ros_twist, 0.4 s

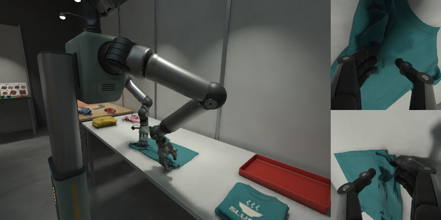R 370 -193 36, 47 1 -89, -89 0 -47, 40, tips 0 -31 145, 23 28 146, 0 27 147, -23 27 146. L 410 126 42, 13 11 -98, 76 63 17, 39, tips 0 29 145, 23 -25 146, 0 -28 146, -23 -25 146. Base. Camera -220 -789 533, 65 72 -22, 74 -67 1

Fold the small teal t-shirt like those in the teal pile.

right_twist: {linear: {x: 0.007, y: 0.002, z: 0.004}, angular: {x: 0.02, y: 0.00, z: 0.00}}
right_gripper: {position: 0.045}
right_thumb: {thumb_x: 0.000, thumb_y: 0.000, thumb_z: 0.000}
right_index: {index_x: 0.000, index_y: 0.000, index_z: 0.000}
right_middle: {middle_x: 0.000, middle_y: 0.000, middle_z: 0.000}
right_ring: {ring_x: 0.000, ring_y: 0.000, ring_z: 0.000}
left_twist: {linear: {x: 0.004, y: 0.003, z: 0.001}, angular: {x: 0.00, y: 0.00, z: 0.00}}
left_gripper: {position: 0.042}
left_thumb: {thumb_x: 0.000, thumb_y: 0.000, thumb_z: 0.000}
left_index: {index_x: 0.000, index_y: 0.000, index_z: 0.000}
left_middle: {middle_x: 0.000, middle_y: 0.000, middle_z: 0.000}
left_ring: {ring_x: 0.000, ring_y: 0.000, ring_z: 0.000}
cmd_vel: {linear: {x: 0.000, y: 0.000}, angular: {z: 0.000}}
